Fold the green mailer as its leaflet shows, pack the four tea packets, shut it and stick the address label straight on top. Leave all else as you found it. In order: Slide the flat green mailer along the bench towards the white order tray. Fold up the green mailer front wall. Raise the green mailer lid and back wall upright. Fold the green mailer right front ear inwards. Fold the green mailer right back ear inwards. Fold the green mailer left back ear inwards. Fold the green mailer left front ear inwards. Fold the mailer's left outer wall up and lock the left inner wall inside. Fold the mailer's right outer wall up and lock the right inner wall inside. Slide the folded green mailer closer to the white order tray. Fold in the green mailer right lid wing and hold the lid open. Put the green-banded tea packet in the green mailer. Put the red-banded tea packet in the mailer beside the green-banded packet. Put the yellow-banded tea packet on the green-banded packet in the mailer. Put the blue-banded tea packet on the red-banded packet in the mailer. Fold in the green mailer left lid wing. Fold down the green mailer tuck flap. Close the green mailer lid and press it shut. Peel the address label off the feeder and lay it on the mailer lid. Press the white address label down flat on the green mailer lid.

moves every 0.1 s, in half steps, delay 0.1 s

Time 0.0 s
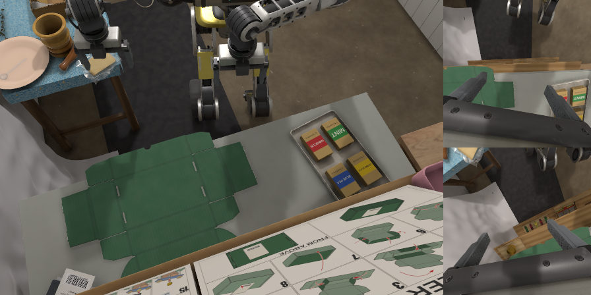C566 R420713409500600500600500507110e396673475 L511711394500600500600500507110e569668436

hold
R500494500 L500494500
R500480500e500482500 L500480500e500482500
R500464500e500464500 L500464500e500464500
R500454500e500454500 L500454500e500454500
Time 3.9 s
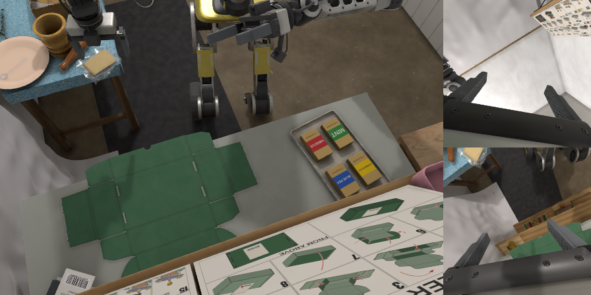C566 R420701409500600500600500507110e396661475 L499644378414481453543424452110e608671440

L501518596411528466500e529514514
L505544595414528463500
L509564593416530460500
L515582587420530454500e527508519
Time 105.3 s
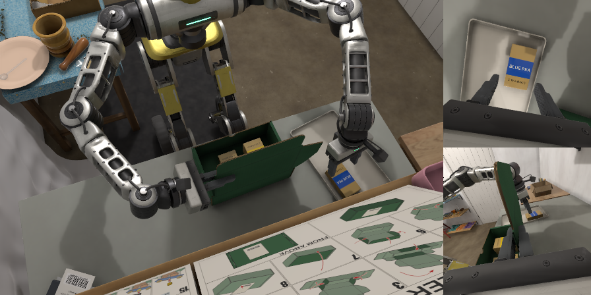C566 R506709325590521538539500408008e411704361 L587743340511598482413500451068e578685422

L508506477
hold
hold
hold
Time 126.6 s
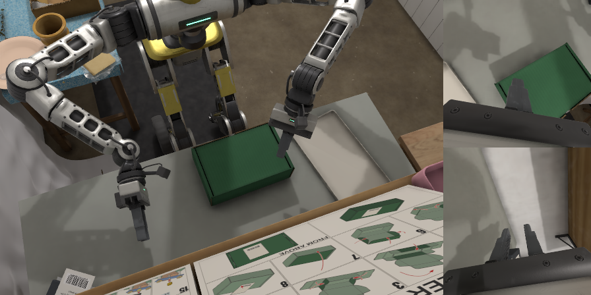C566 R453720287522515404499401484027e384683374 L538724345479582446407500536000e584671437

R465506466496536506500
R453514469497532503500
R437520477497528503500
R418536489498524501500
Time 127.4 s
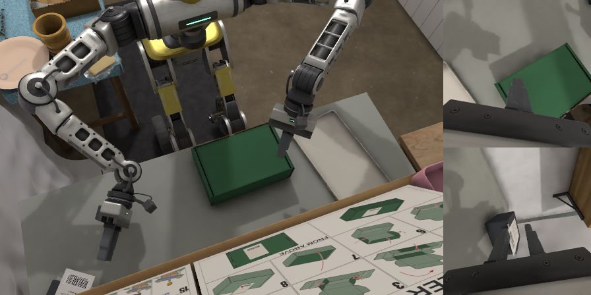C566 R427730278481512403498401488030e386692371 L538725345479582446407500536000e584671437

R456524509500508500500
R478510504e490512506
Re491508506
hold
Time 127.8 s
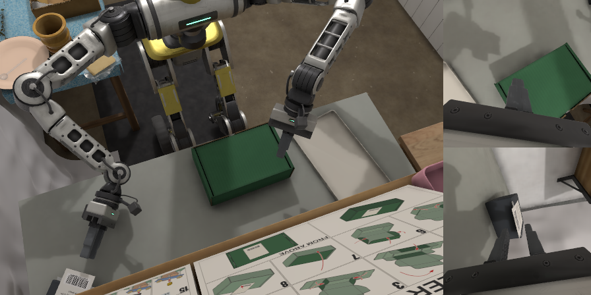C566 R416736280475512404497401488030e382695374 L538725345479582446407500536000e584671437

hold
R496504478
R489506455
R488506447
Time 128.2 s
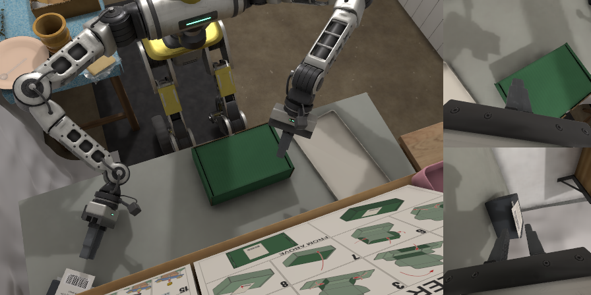C566 R416736277475512404497401488030e383696372 L538724345479582446407500536000e584671437

R489504455
R492502475
R498500490
hold
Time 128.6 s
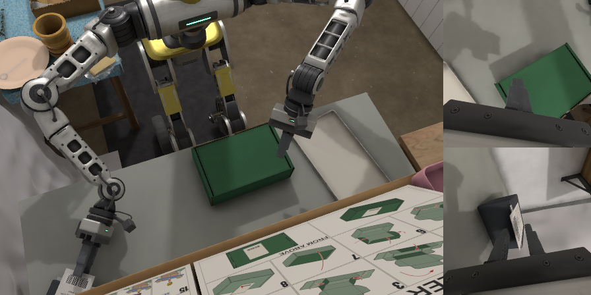C566 R414737269475512404497401488030e386696370 L538725344479582446407500536000e584671437

R500500500
R499500503500500500470
hold
R500500500
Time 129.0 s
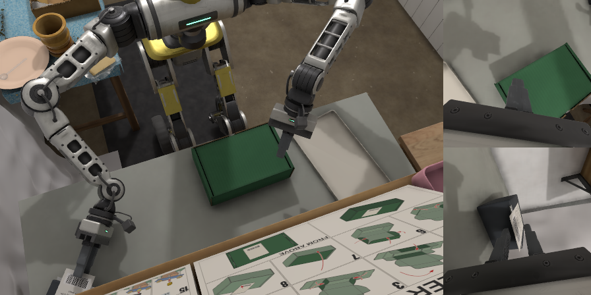C566 R414737269475512404497401488000e386696370 L538724345479582446407500536000e584671437

hold
R500498500
R504484509
R505466519
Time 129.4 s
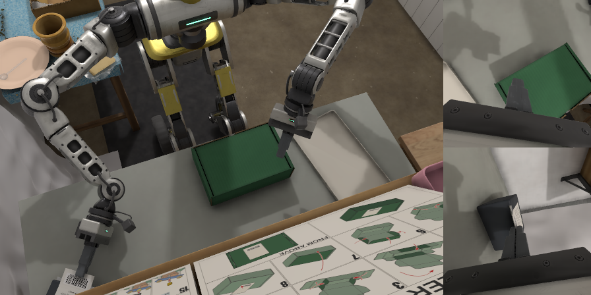C566 R414737269475512404497401488000e385696371 L538725344479582446407500536000e584671437

R508452531
R507448529
R508452527
R507458523
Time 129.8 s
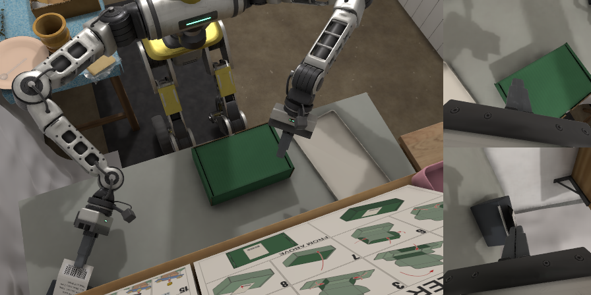C566 R415727275475512404497401488000e380692375 L538725345479582446407500536000e584671437

R503474514
hold
hold
hold
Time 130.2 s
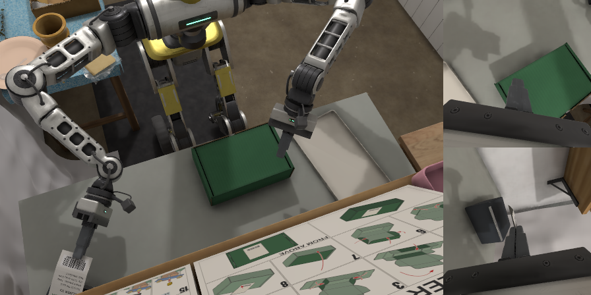C566 R416722278475512404497401488000e379692376 L538725345479582446407500536000e584671437

R525498520500496500500
R550498540500490500500e499490503
R570496558500486500500
R580498567500484500500
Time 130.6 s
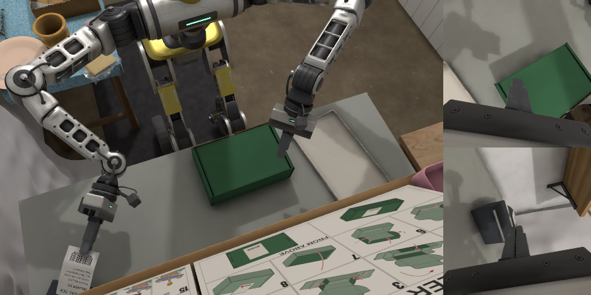C566 R421722282478512403497401488000e379691376 L538725345479582446407500536000e584671437

R584498572500484500500
R584496572503484501500
R586496571503484501500
R586496571500484500500
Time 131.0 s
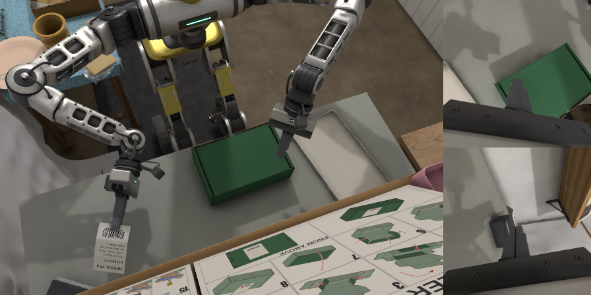C566 R438721297490513401499401487000e380690375 L538724345479582446407500536000e584671437

R586498571500482500500e536486477
R584498572502482499500e544484476
R584500572502484499500
R587500573500484500500
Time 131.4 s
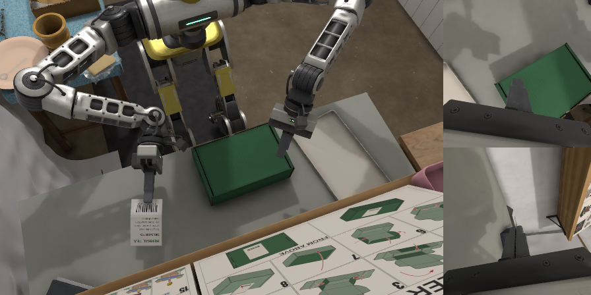C566 R459721315504514401501401486000e391687369 L538725345479582446407500536000e584671437

R587500573500482500500
R586500571502482499500
R586502571502484499500
R587504573501484502500
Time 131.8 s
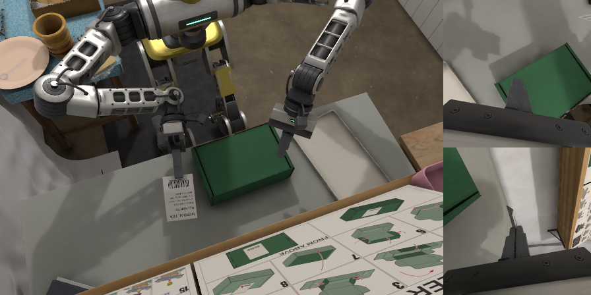C566 R477721330516515402502401486000e407686363 L538724345479582446407500536000e584671437

R587506573501484502500e602484486
R584508572502486499500e615464498
R583510568500486500500e614466506
R577514564500486500500e604478513
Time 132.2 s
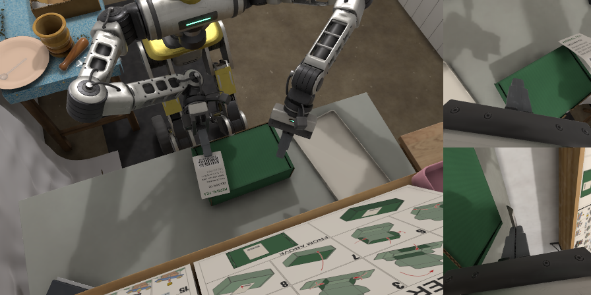C566 R495722346527515405504401485000e430681362 L538724345479582446407500536000e584671437

R556524549502486499500e579488516
R536526531500490500500
R517518515500494500500
hold
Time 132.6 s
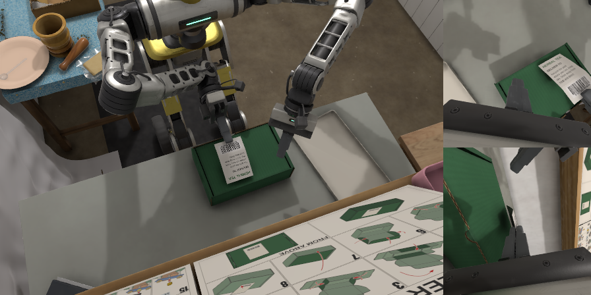C566 R506726355534515407506401486000e442680364 L538724345479582446407500536000e584671437

hold
R500500500
R500502500 L495500498
R499512503 L468504489
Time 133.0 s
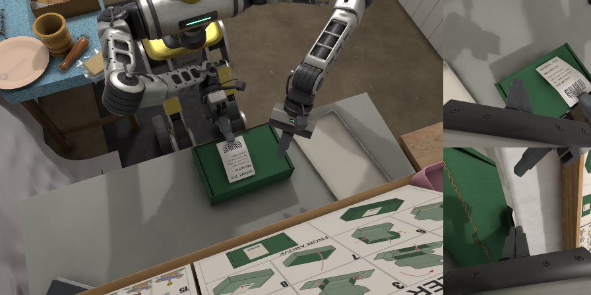C566 R506727356535515408506401486000e443680364 L538725345479582446407500536000e584671437

R497522503 L434510481
R498526505 L410516473
R498522505 L402518470500498500500
R498520505 L414528474
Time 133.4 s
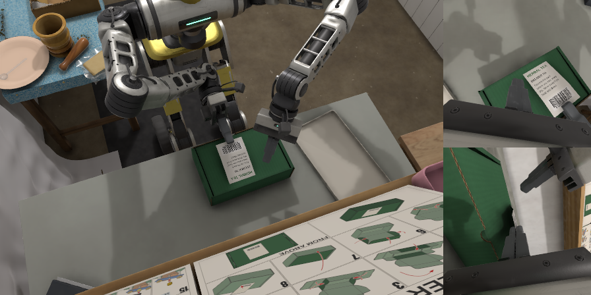C566 R506731357535515408506401486000e444683364 L527726341479582446407500536000e578670429

R498518505 L439538481
R500512504 L468548489
L486550497e485510484
L496532500
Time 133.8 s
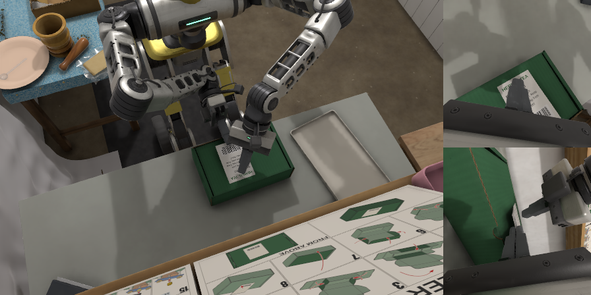C566 R506734358535515408506401486000e446686364 L513734336480582446407500536000e568671420

R500498500500500500513 L500514500
R500494500
R499490503503500501500
R492490523513500506500
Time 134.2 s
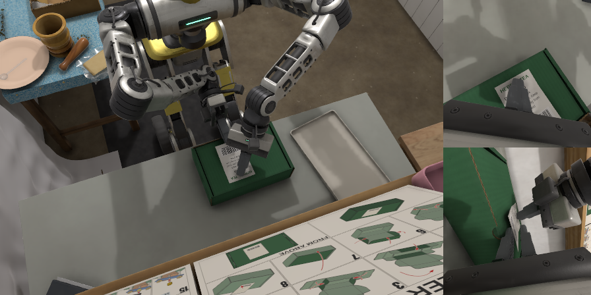C566 R506734358535515408505401486013e446685364 L512736336480581445407501536000e567671420

R482488537523500508506e486470503
R470474516520504507500e471438509
R457456483512508504509e448420516 L501512502
R442450452510512503500e410430512 L500494504
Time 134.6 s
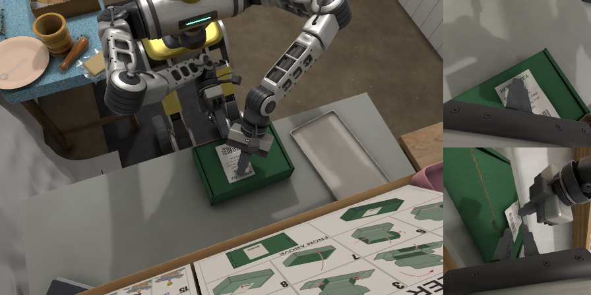C566 R502730362533527410510404474019e443678365 L512736336480581445407501536000e567671420

R432454432510514503509 L496476512
R426462422510514503500 L486470531
R425466420509514501509 L481484550
R426468417507514502500 L485510543
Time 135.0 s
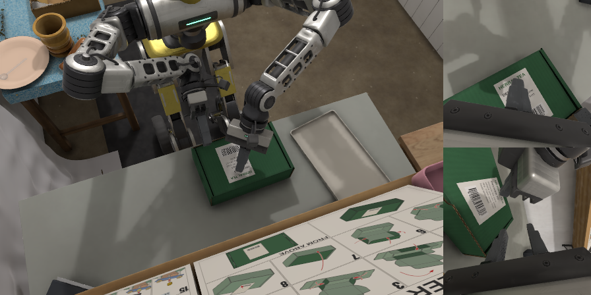C566 R486720347523535409508406466046e413667368 L510733341480582446407500536000e568667423

R427468419508514503509 L493526520
R427470419510512503500 L498532505
R431470424509512501505 L499526503
R443474437507512502500 L501516502
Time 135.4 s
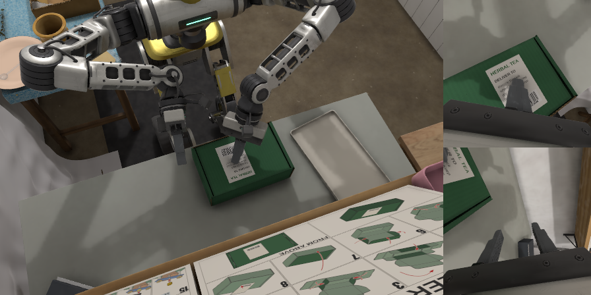C566 R473714332515541410507409460055e397668373 L509737345480582446407500536000e568667423

R457482450505508502500 L501512502
R476492471 L500494504
R492498490500502500500 L496476512
L487470533
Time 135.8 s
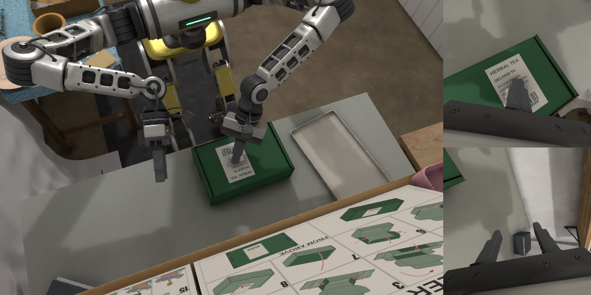C566 R463710321510544411505410456060e388670377 L509736346480582446407500536000e569666423

L481484550e497470520
R500500500 L484510541
L491526521
L498532507
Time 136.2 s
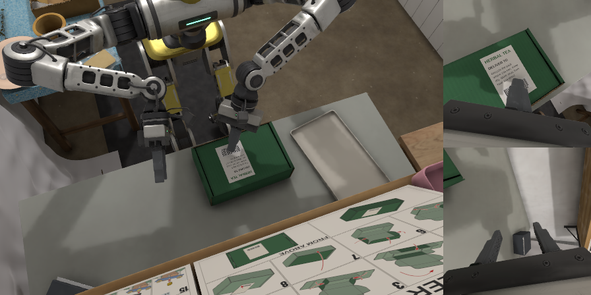C566 R463710321509544411505410456060e388670377 L506733353480582446407501536000e568662426

L499528503
L500516500
L500510500502500499510
L503486501
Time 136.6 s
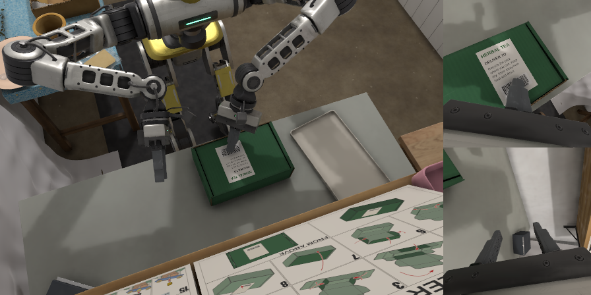C566 R463709321509544411505410456060e388670377 L506737354480581445407501536000e568663425

L509456501503500501521
L530436501
L556440506500500500515
L582450506e552498557
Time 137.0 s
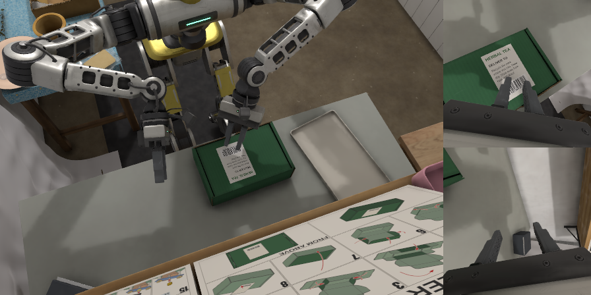C566 R463710321509544411505410456060e388670377 L508730355479581446407500535023e571662429

L598456509502500499514
L602458509
L599462510500500500508
L583468508
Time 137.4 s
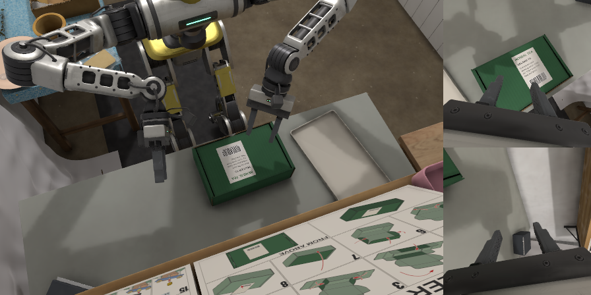C566 R463710321509544411505410456060e388670377 L530718357480582446407500535060e586665445

L565476507
L536488503
hold
hold
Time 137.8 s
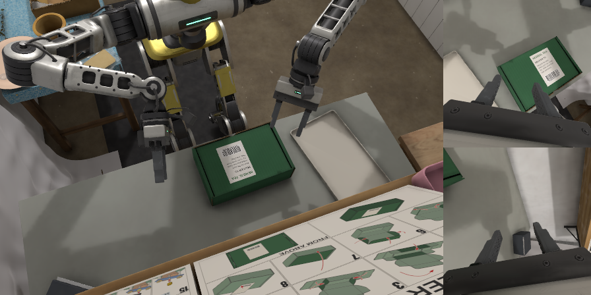C566 R463710321509544411505410456060e388670377 L541714358479582446407500536060e589667450

hold
hold
hold
hold
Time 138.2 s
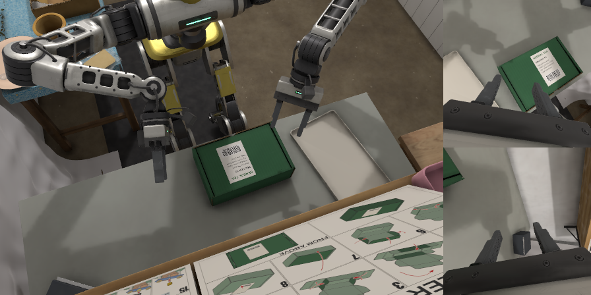C566 R463710321509544411505410456060e388670377 L541714358480582446407500535060e589667450

hold
hold
hold
hold
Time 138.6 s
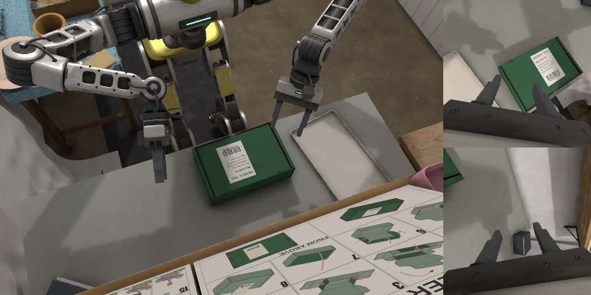C566 R463710321509544411505410456060e388670377 L541714358480582446406500535060e589667450

hold
hold
hold
hold
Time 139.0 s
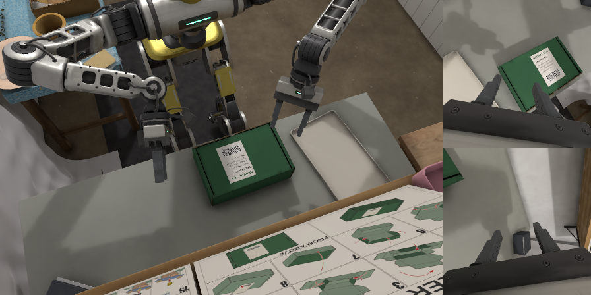C566 R463710321509544411505410456060e388670377 L541714358480582446406500535060e589667450

done
